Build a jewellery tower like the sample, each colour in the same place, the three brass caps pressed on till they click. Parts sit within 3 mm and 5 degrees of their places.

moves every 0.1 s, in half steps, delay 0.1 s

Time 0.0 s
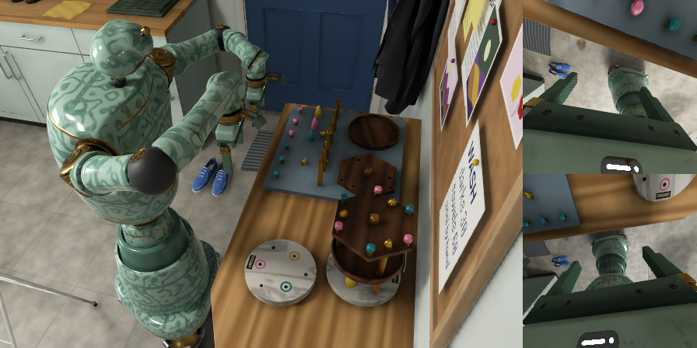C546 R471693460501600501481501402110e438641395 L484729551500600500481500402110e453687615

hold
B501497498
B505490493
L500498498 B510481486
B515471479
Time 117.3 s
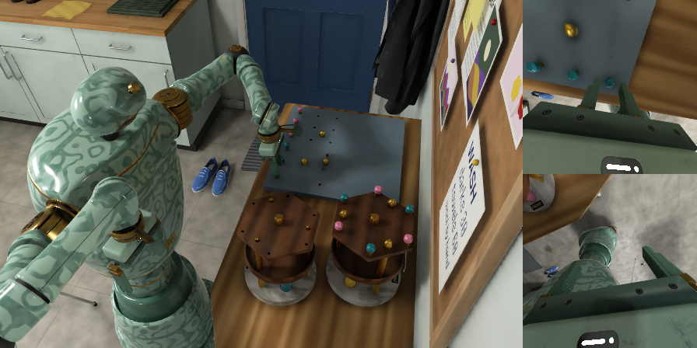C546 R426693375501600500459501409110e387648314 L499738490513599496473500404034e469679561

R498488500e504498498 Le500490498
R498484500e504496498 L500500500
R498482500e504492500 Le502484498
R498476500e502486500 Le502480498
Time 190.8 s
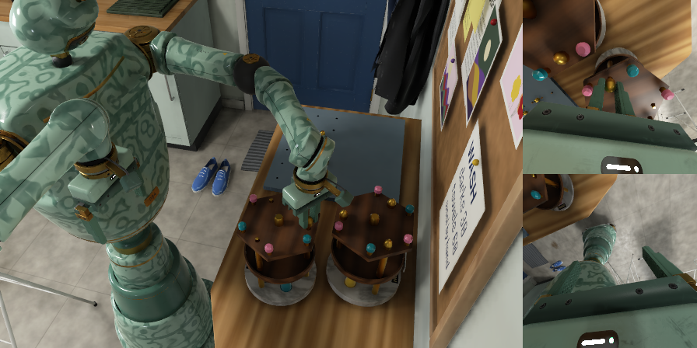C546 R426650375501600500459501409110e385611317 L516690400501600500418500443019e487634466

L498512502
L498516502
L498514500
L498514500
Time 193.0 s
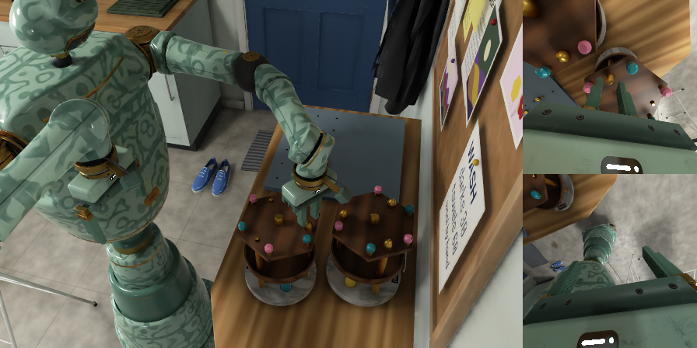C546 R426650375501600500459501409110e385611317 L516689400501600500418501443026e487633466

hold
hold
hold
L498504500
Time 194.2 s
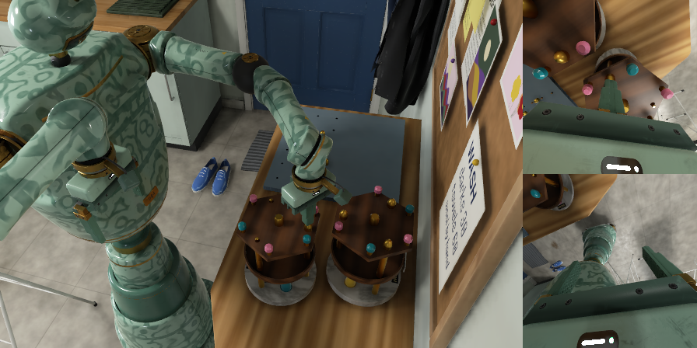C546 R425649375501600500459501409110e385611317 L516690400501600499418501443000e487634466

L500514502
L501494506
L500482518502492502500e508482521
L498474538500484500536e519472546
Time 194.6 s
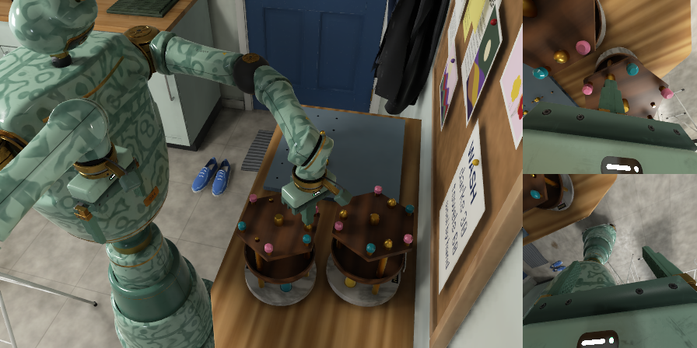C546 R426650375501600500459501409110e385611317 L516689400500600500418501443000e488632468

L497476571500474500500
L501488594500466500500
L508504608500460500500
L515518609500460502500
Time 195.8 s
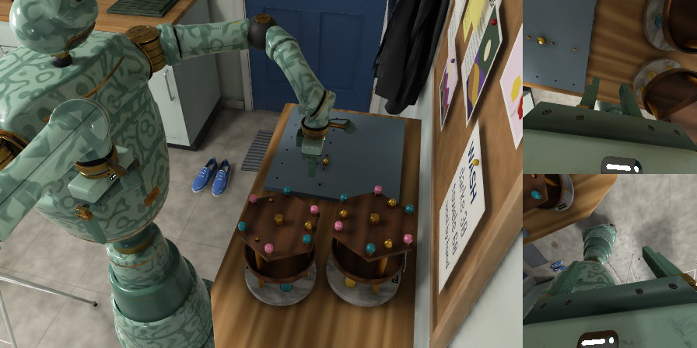C546 R426649375501600500459501409110e385610317 L525704458500600499482500402036e491636523

L525556592500462500500
L525558590500462500500
L527560590500462500500
L529560590502460500500
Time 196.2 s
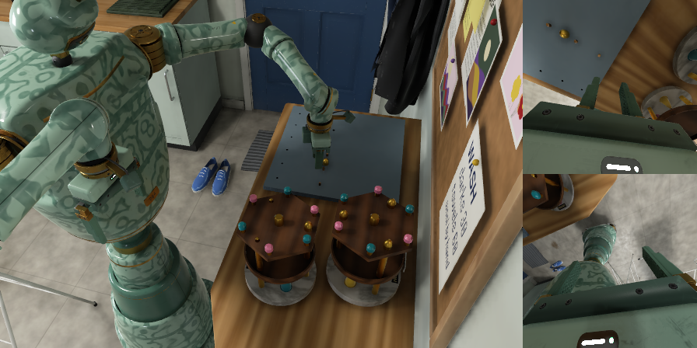C546 R426649375501600500459501409110e385610317 L530717477500600499510499401036e487641533

L529562588502460500500
L526562584500462500500
L526562582500462498500
L525558572500464498500e492520505
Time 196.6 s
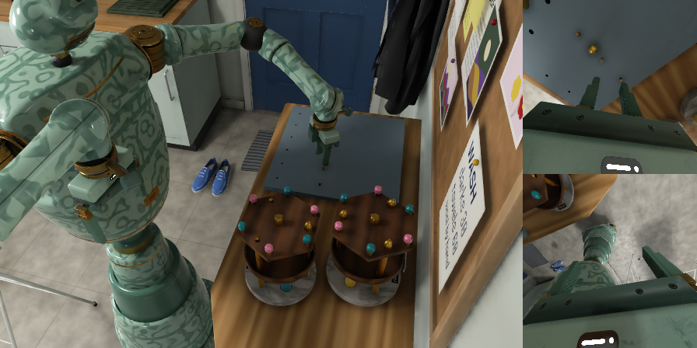C546 R426649375501600500459501409110e385610317 L535729493500600500535500406036e485645536

L519544552500470498500e500514496
L513530531500478500500
L505514514500488500500
hold
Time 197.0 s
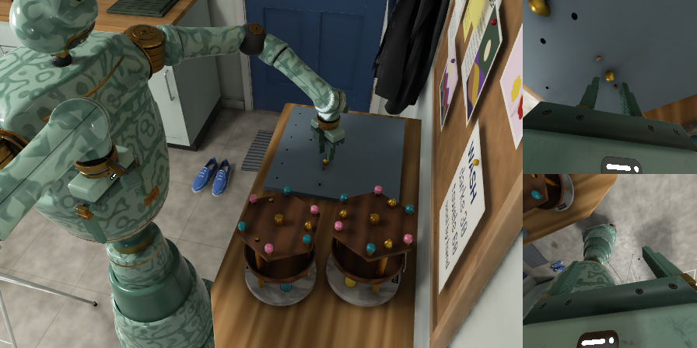C546 R426649375501600500459501409110e385610317 L540739505500600499556499417036e484649536

hold
hold
L500500500
hold
L500506498
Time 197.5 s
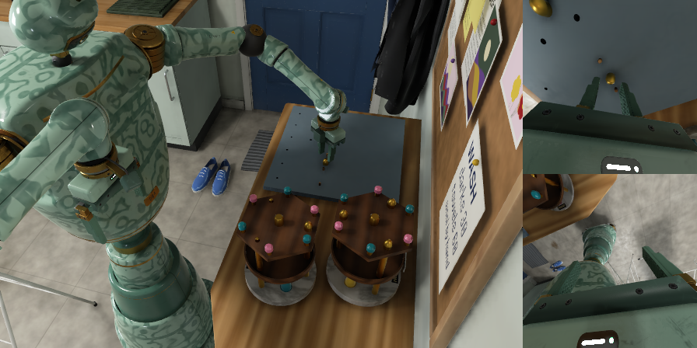C546 R426650375501600500459501409110e385610317 L540739505500600499556499417036e484649536

L500514498
L500524498
L500528498
L500528500
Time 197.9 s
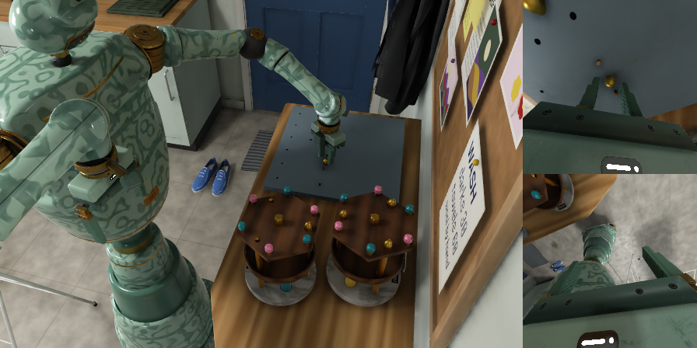C546 R426650375501600500459501409110e385610317 L540744505500600499556499417036e485652534

L500520500
L498512500
hold
hold
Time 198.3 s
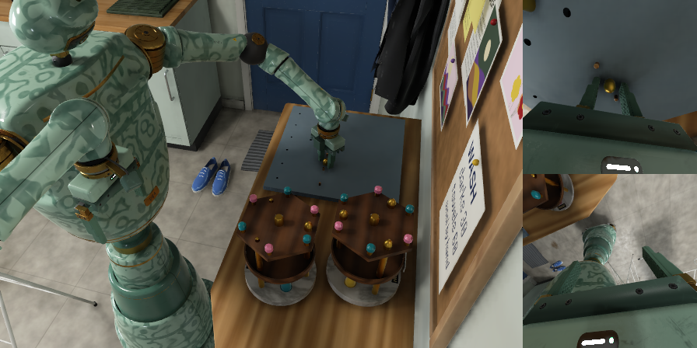C546 R426649375501600500459501409110e385610317 L540747505500600499556499417036e485654532

L500498500502500500464
hold
hold
hold
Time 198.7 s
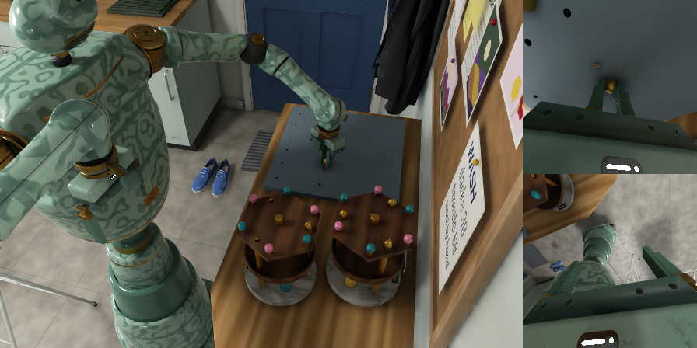C546 R426650375501600500459501409110e385610317 L540747505500600500556500417019e485654532

L498498500
L498484498498504500500
L497468490500510500500
L489448469500518500500
L479434450500524500500
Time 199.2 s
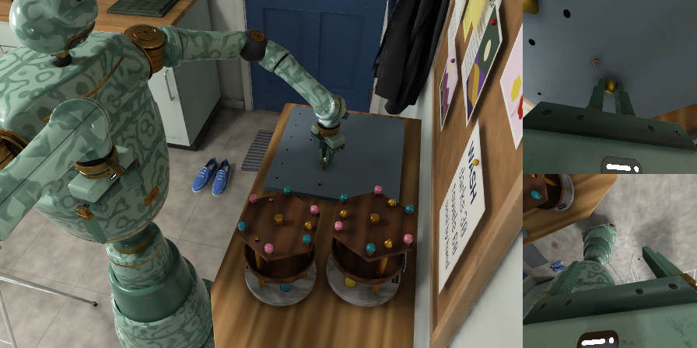C546 R426650375501600500459500409110e385610317 L539741502501600500550500414019e485650534

L472424434500526500500
L469424427500526502500
L466424421500526502500
L464426417500526502500
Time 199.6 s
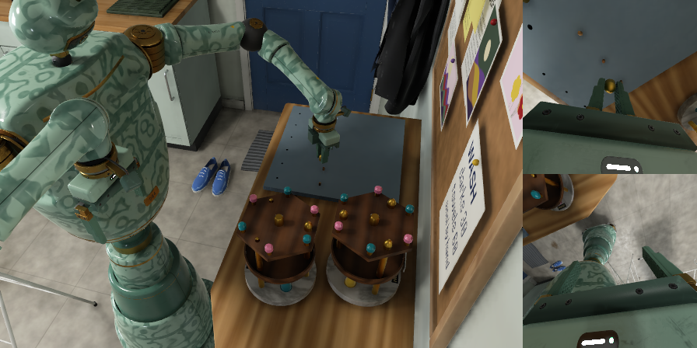C546 R426650375501600500459500409110e385610317 L533725487501600500533500406019e486643535

L462428417500526500500e516464476
L462428417500526500500
L462428415500526502500
L462430417500524502500
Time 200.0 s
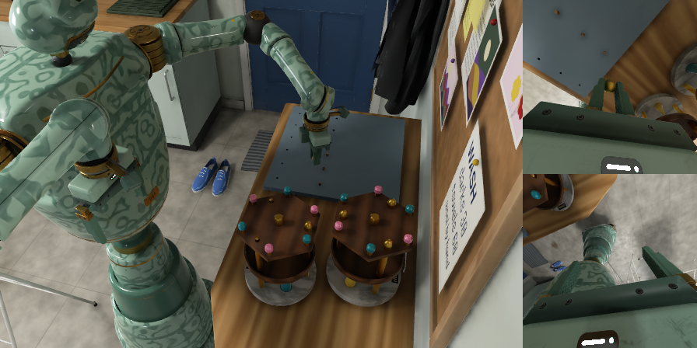C546 R426650375501600500459500409110e385610317 L525710470501600500515500401019e489636530

L462430417500524500500
L462430417500526500500
L462432415500526500500
L460436415500526500500
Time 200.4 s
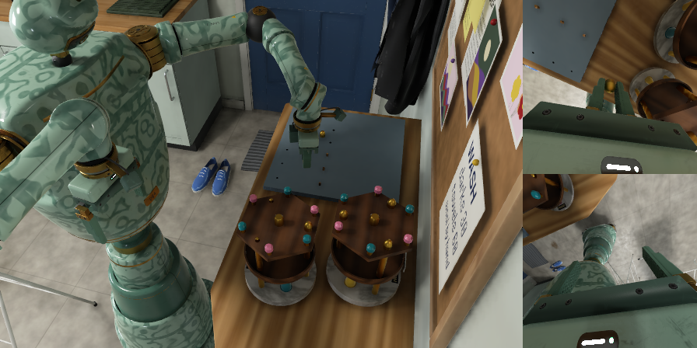C546 R426650375501600500459500409110e385610317 L517695452501600500496500400019e492629519

L457442412500526502500
L455450408500526502500
L453460404498526500500
L450472400498526500500
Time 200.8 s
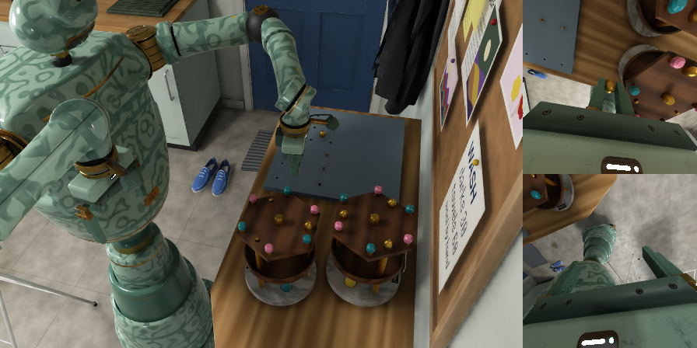C546 R426650375501600500459500409110e385610317 L508685433500600500477500403019e494623503

L448486400500524500500
L448496399500524500500
L448506399498526500500
L448516402498526500500
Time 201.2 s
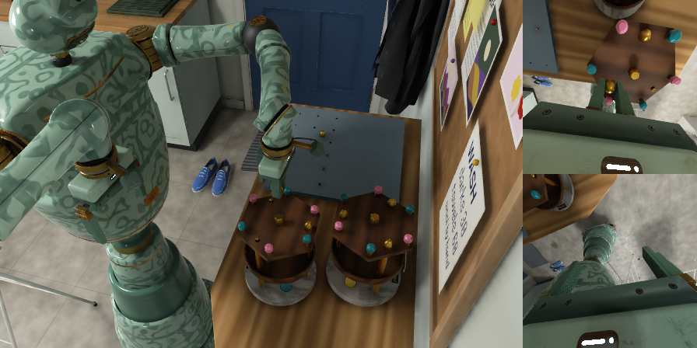C546 R426650375501600500459500409110e385610317 L497683412500600501460501408019e492622483

L449524408498526500500
L454528418498524498500
L466528439498520498500
L480522464498514500500
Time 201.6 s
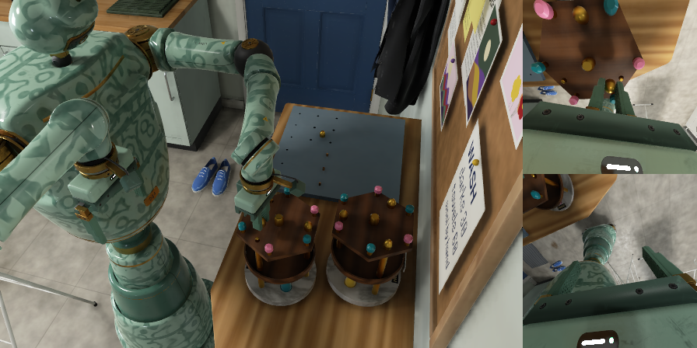C546 R426650375501600500459500409110e385610317 L488688396500600501446501416019e488626469

L491514485500508500500
hold
hold
hold
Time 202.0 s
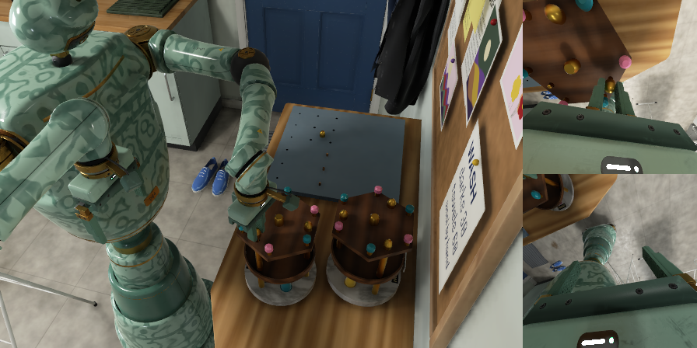C546 R426650375501600500459500409110e385610317 L486691393501600501442501419019e486629464

L500506500
L500512500
L500516500498500500500
L500514500
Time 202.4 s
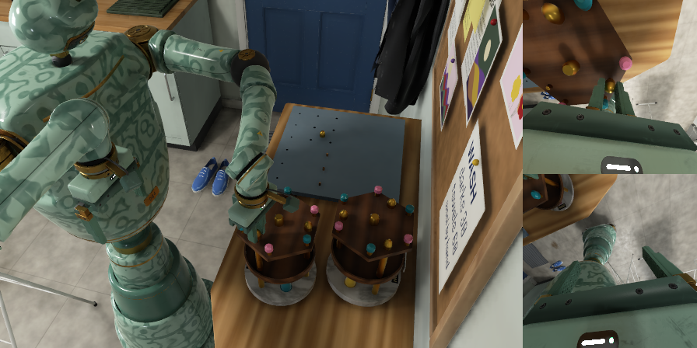C546 R426650375501600500459501409110e385610317 L487693392501600500442501419019e486630464

L500512500
L500512500
L498508500
hold
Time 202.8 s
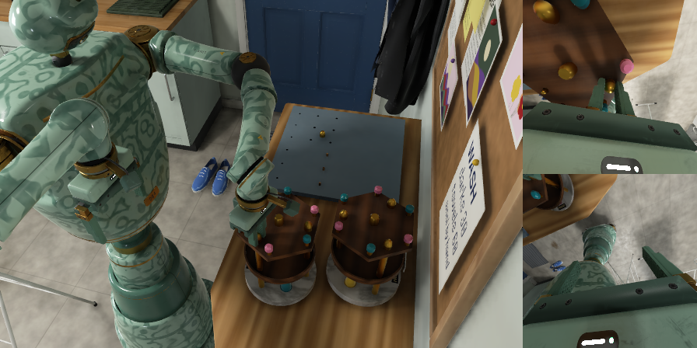C546 R426650375501600500459501409110e385610317 L487695392501600500442500419019e486632464

hold
hold
L500502500500500502510
L500502502500500502507
hold
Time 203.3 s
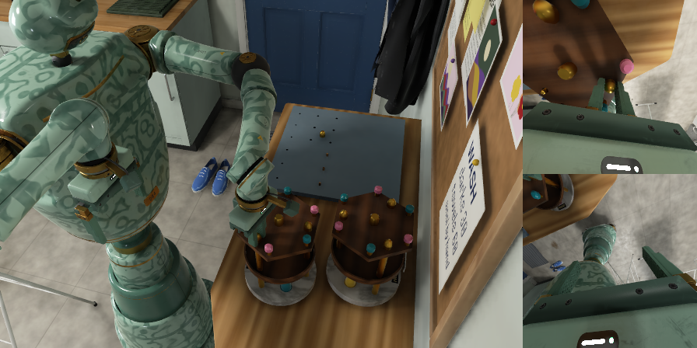C546 R426650375501600500459501409110e385610317 L487696392500600500442500419029e486632464

hold
L498490500
L498476500
L500468500
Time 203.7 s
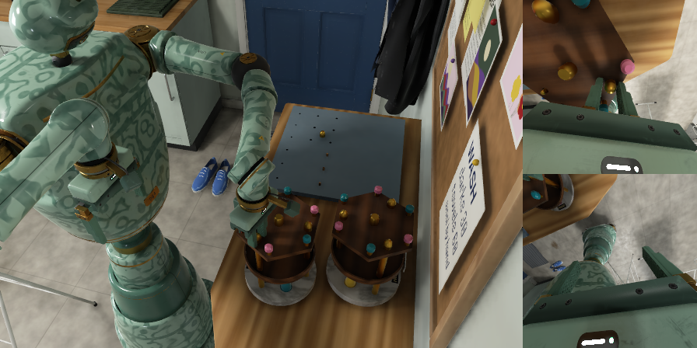C546 R426650375501600500459501409110e385610317 L487695393500600500442500419026e486632464

L500468500
L500476500
hold
hold
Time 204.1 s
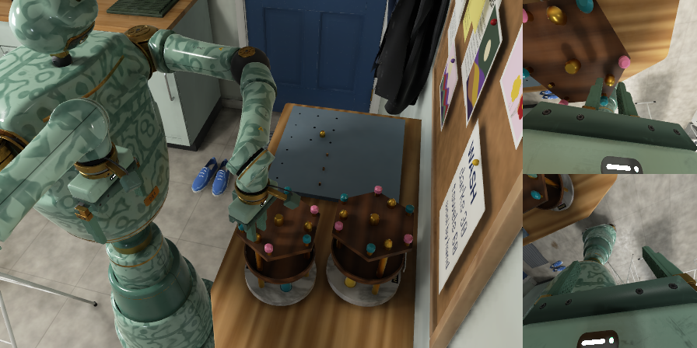C546 R426650375501600500459501409110e385610317 L487689392500600500442500419026e486628465

hold
L498498502500500500474
hold
hold
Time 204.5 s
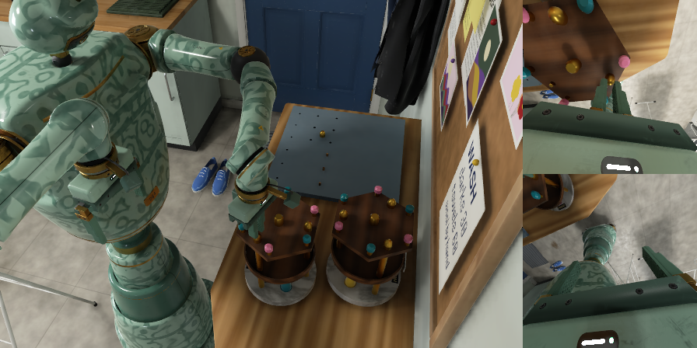C546 R426650375501600500459501409110e385610317 L487689393500600500442500419000e486628465

hold
L500504500
L500512500
L500518500
L500520500
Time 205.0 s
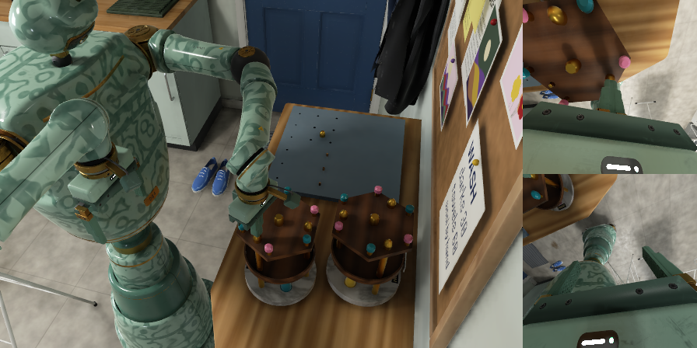C546 R426649375501600500459501409110e385610317 L487690392500600500442500419000e486629465

L498528502
L500534500
L500538500
L500538502
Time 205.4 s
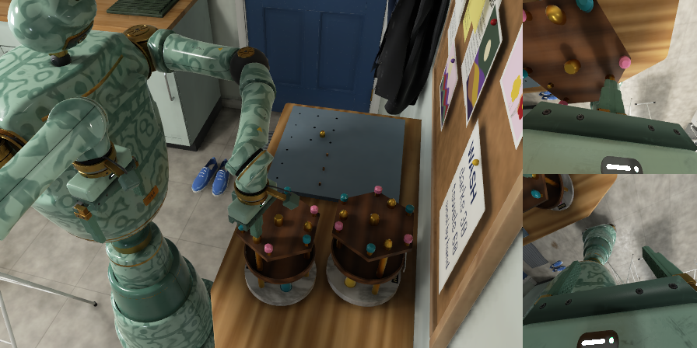C546 R426649375501600500459500409110e385610317 L486690392501600499442499419000e486629465

hold
hold
hold
L500518502
L500500504
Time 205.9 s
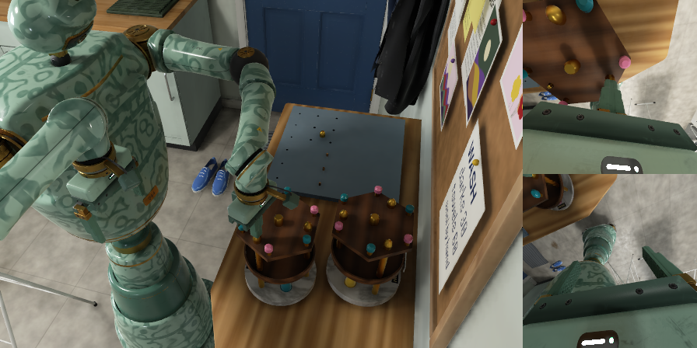C546 R426650375501600500459501409110e385611317 L486690393500600499442500419000e486629465

L505488514502498500500
L511478531500496500536
L518472561500494500500
L526476586500492500500
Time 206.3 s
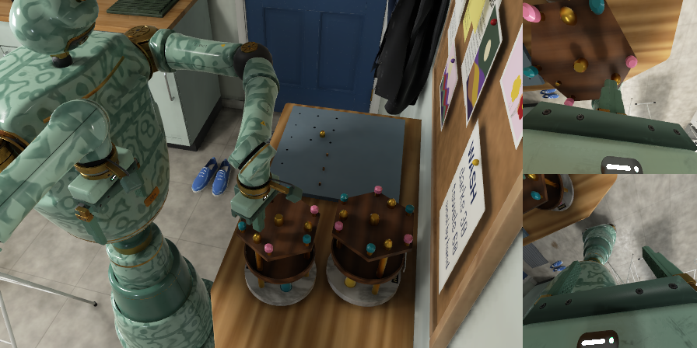C546 R426649375501600500459501409110e385610317 L489687399500600500444500417028e489626471

L534484601500490500500
L534490607500490500500
L535496609500490500500
L533500609502490500500
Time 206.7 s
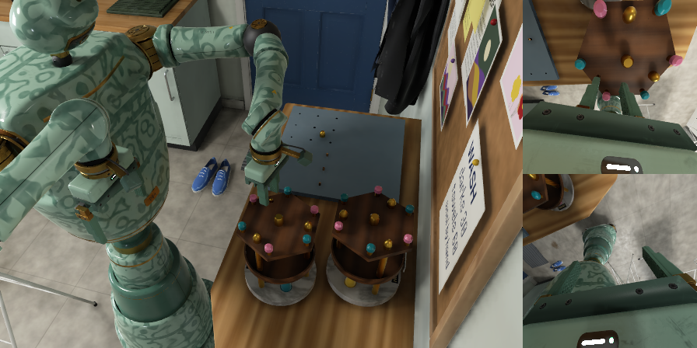C546 R426650375501600500459501409110e385610317 L495684418501600499449499414036e493623487

L532508607502490502500
L532516607502490502500
L534526607502490500500
L534532603500490500500
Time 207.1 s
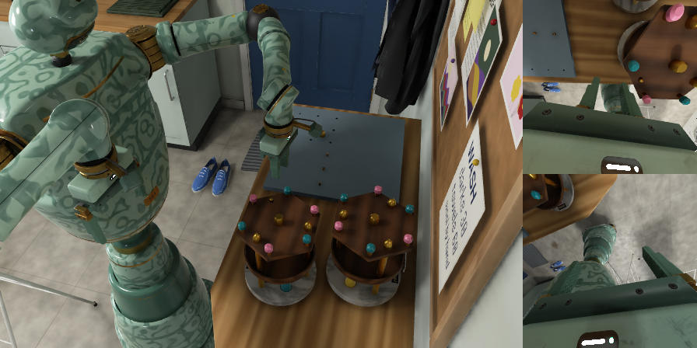C546 R426649375501600500459501409110e385610317 L503688443500600499456500410036e493625514

L534538601500490500500
L534544599502490500500
L533550595502490500500
L535552593502490500500
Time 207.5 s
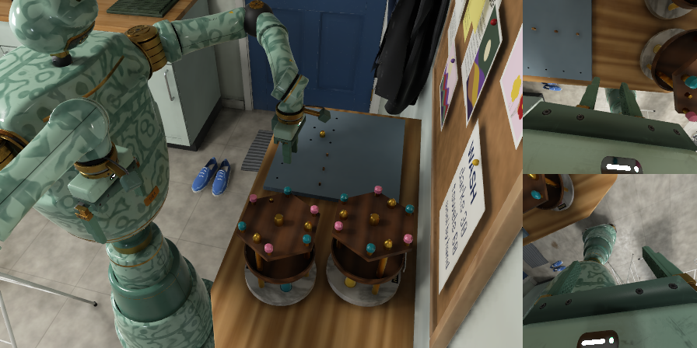C546 R426649375501600500459501409110e385610317 L509695461500600499462499408036e489630528

L535552593500492500500
L537550593500492500500
L537550593500490500500
L537550593502490498500
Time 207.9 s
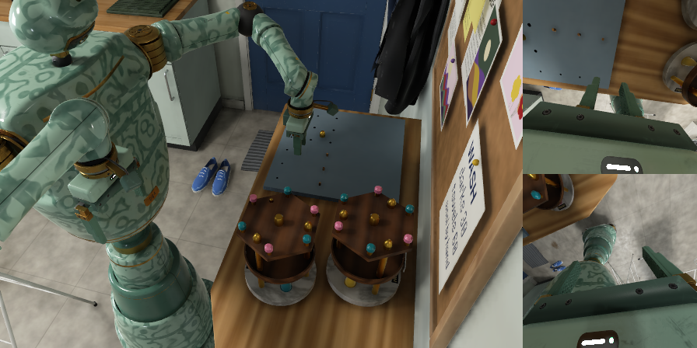C546 R426649375501600500459501409110e385610317 L518708483500600499469499405036e481637544

L535550593502490498500
L535548593500490500500
L537548595500490500500
L537548595500490500500
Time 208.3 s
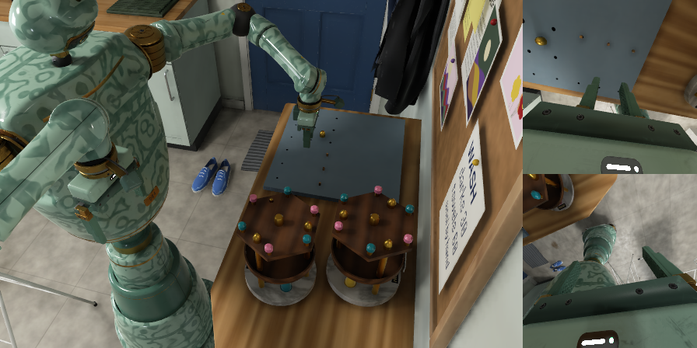C546 R426649375501600500459501409110e385610317 L525717500500600499475499403036e477640549

L535548593500490500500
L533546593500490498500
L535546593500492498500
L535548593502492500500
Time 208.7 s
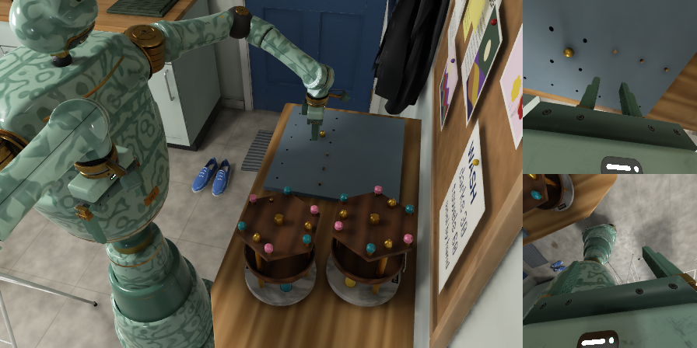C546 R426649375501600500459501409110e385610317 L533729522500600499482499402036e474644552

L533548587502490500500
L530544580500490498500
L522534558500492498500
L513522535500494498500
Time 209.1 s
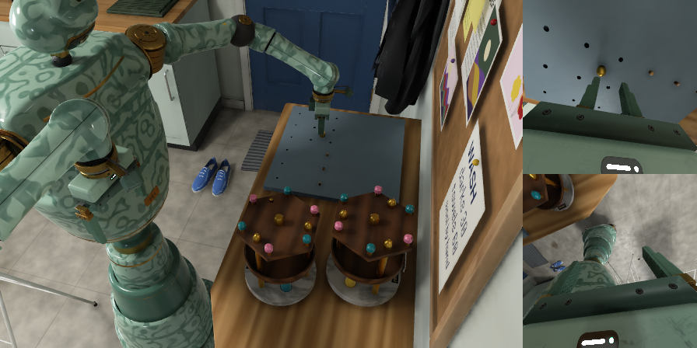C546 R426649375501600500459501409110e385610317 L540738539500600499489499401036e476649549

L508512515
hold
L500500498
hold
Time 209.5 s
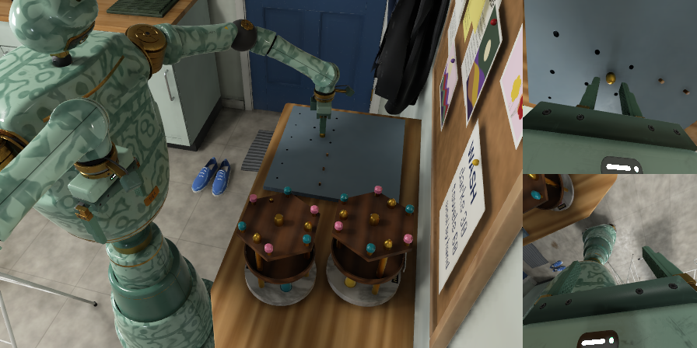C546 R426650375501600500459501409110e385610317 L541739541501600499490499400036e476651547

hold
L502506498
L502514496502500502500
L502522496
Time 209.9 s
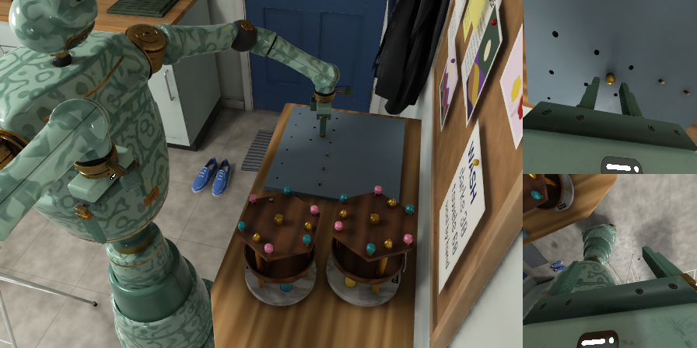C546 R426649375501600500459501409110e385610317 L541741541500600499490499400036e477652546

L500526498
L498526500
L498522502
L500512500
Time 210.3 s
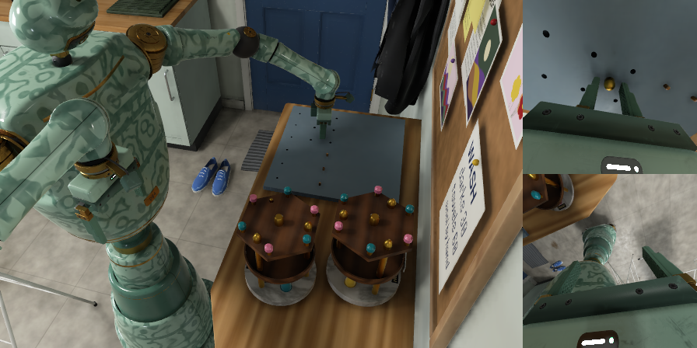C546 R426649375501600500459501409110e385610317 L541746540500600500490500400036e478655543

hold
hold
L498498500500500500464
hold
hold
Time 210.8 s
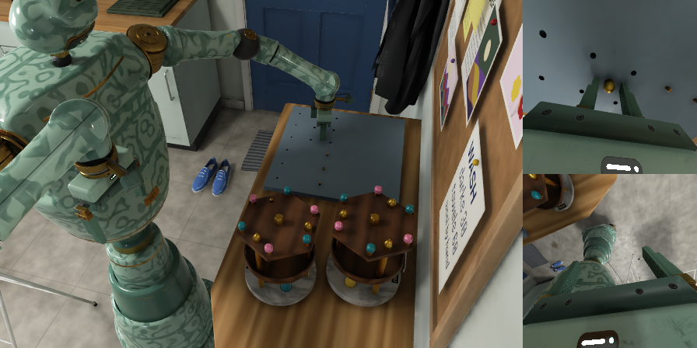C546 R426649375501600500459501409110e385610317 L541747540500600500490500400021e478656543

hold
L500498500
L500486496
L497472490
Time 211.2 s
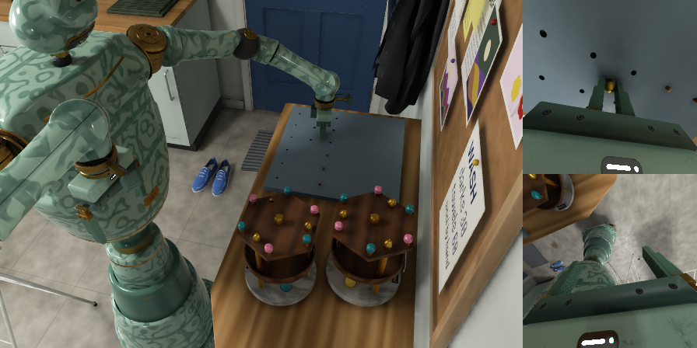C546 R426650375501600500459501409110e385610317 L541746540500600500490500400019e478655543

L487460469502502500500e493462527
L479454446500504500500
L471446426500506500500
L468442417500506500500
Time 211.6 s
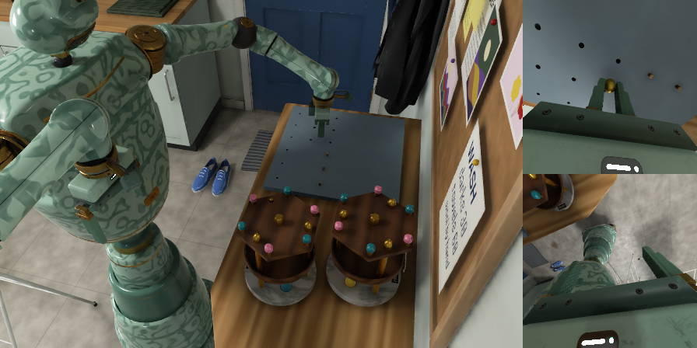C546 R426650375501600500459501409110e385611317 L538738532501600500488500401019e477649548

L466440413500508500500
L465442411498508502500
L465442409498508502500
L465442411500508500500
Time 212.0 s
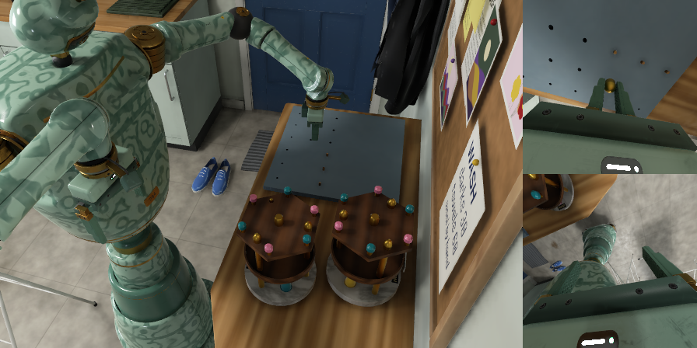C546 R426650375501600500459500409110e385611317 L530724512501600500482500402019e475642551

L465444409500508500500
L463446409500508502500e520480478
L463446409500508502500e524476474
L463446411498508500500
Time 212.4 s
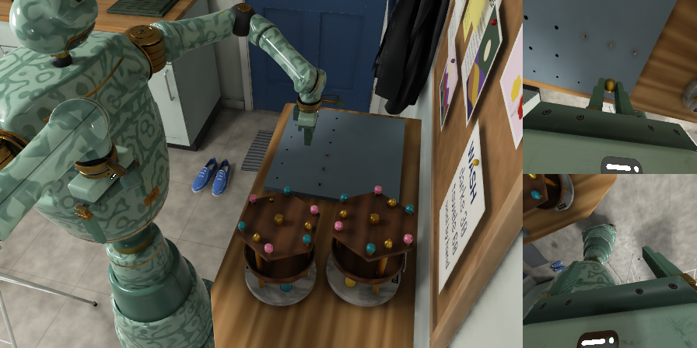C546 R426649375501600500459500409110e385610317 L523714495501600501477501403019e477640549

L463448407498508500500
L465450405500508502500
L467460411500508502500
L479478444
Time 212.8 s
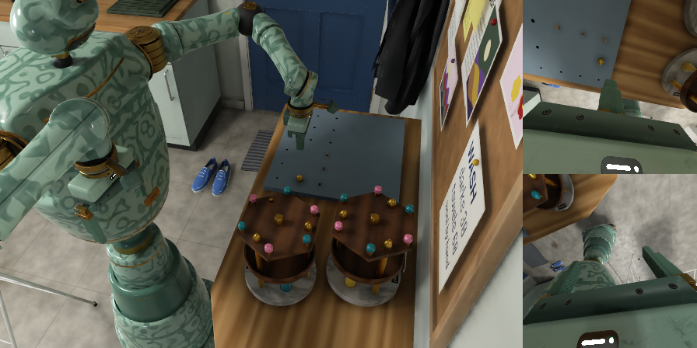C546 R426649375501600500459500409110e385611317 L515703474500600501471501404000e485635538

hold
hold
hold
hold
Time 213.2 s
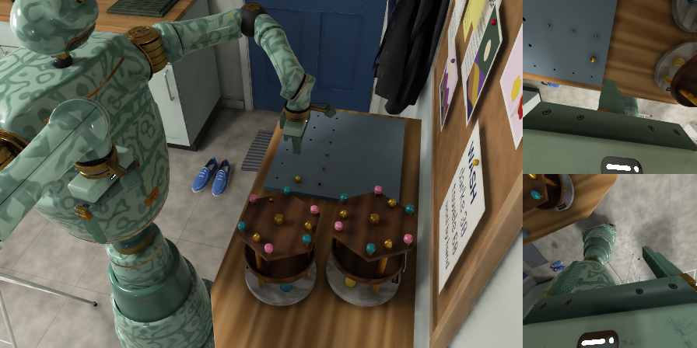C546 R426649375501600500459500409110e385611317 L513702472500600500470500404000e486634537

hold
L500504504
L501516514500500500536
L504548526500498500500
